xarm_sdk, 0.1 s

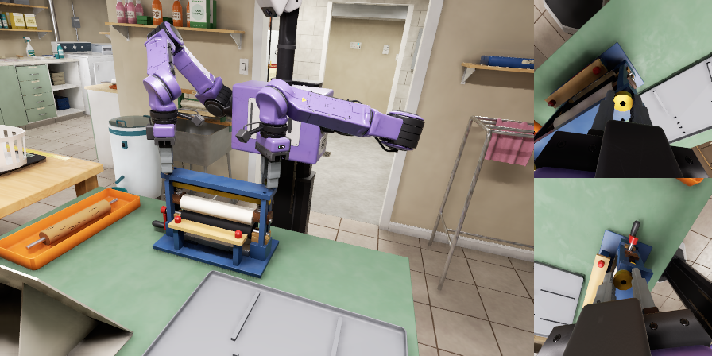R 511 -163 241, 0 0 -100, -83 -56 0, 28. L 462 118 239, 0 -1 -100, 67 74 0, 27. Base. Camera 1193 381 586, -86 -32 -40, -37 93 6
right.set_servo_cartesian([511.3, -162.8, 240.8, -179.9, 0.0, -56.1])
right.set_gripper_position(253)
left.set_servo_cartesian([461.8, 118.2, 239.1, -179.9, 0.4, 137.7])
left.set_gripper_position(244)
base.move(0.0, 0.0, 0.0)

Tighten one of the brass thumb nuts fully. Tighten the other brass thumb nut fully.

right.set_servo_cartesian([510.9, -162.0, 240.6, -179.9, 0.0, -49.1])
right.set_gripper_position(352)
left.set_servo_cartesian([461.5, 118.9, 239.0, -180.0, 0.2, 144.4])
left.set_gripper_position(353)
